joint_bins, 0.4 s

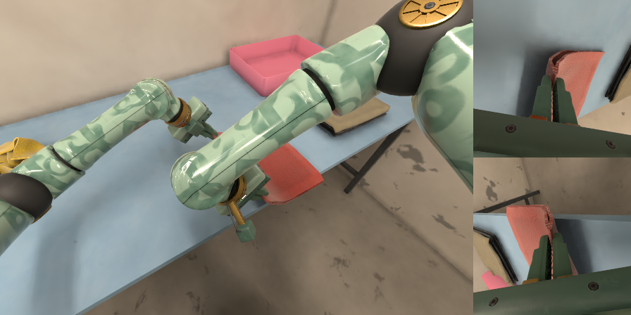R joints 118 -7 -120 109 127 -114 118, 408 -57 82, 32 -54 -78, -40 67 -63, 4. L joints 67 29 -55 89 89 -80 -80, 614 73 78, 32 -52 -80, 41 -68 61, 4. Torso joints 256. Base. Head 0 50. Camera 178 0 486, 64 0 -77, 0 -100 0

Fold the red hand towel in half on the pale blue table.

106 103 130 107 122 134 136 0 110 154 128 147 129 130 122 0 128 128 128 128 128 128
